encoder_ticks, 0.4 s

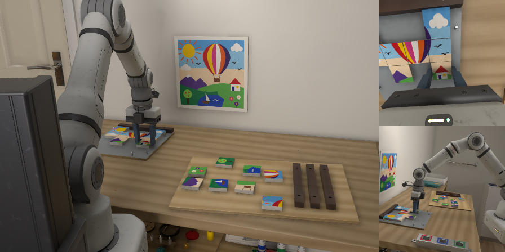R joints 3 41 92 0 47 11, 645 -34 27, 0 0 -100, -25 -97 0, 47. Torso joints 428. Base. Camera -669 -313 561, 94 9 -34, 8 -100 -4
2087,2513,3098,2052,2583,2172,47,428,0,0,2048

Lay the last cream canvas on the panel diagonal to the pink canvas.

2087,2512,3097,2052,2585,2172,62,428,0,0,2048
